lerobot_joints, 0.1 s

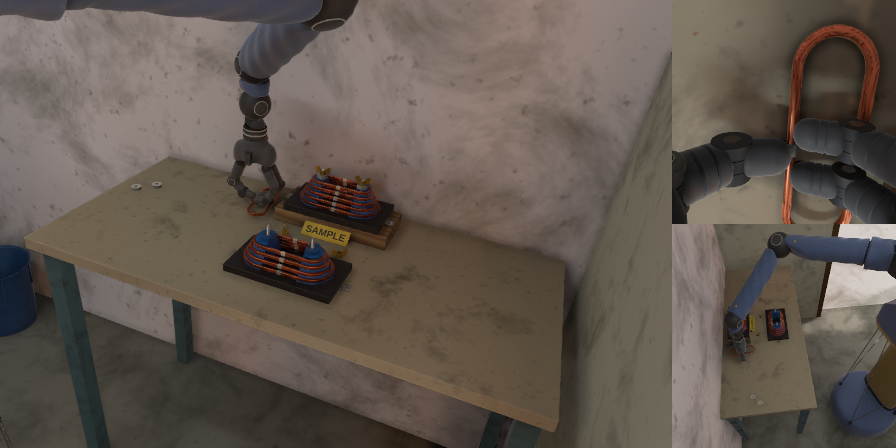R joints 84 47 -116 79 -59 1 -135, 814 -465 12, 1 0 -100, -20 -98 0, 0, tips 0 -7 157, 15 15 159, -15 15 159. Torso joints 842. Base. Camera -435 -689 702, 86 0 -51, 5 -99 9
{"j1.pos": 84.3, "j2.pos": 47.0, "j3.pos": -116.0, "j4.pos": 78.8, "j5.pos": -59.3, "j6.pos": 1.1, "j7.pos": -135.4, "grip.pos": 0, "thumb_x.pos": 0.0, "thumb_y.pos": -7.2, "thumb_z.pos": 156.8, "index_x.pos": 15.2, "index_y.pos": 15.1, "index_z.pos": 158.9, "middle_x.pos": -15.2, "middle_y.pos": 15.2, "middle_z.pos": 158.6, "t1.pos": 841.7, "forward.pos": 0.0, "left.pos": 0.0, "turn_left.pos": 0.0}

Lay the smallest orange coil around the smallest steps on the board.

{"j1.pos": 86.7, "j2.pos": 50.2, "j3.pos": -113.6, "j4.pos": 83.4, "j5.pos": -63.5, "j6.pos": 0.2, "j7.pos": -125.8, "grip.pos": 0, "thumb_x.pos": 0.0, "thumb_y.pos": 6.9, "thumb_z.pos": 147.5, "index_x.pos": 15.2, "index_y.pos": 2.3, "index_z.pos": 152.6, "middle_x.pos": -15.2, "middle_y.pos": 3.5, "middle_z.pos": 153.2, "t1.pos": 842.1, "forward.pos": 0.0, "left.pos": 0.0, "turn_left.pos": 0.0}
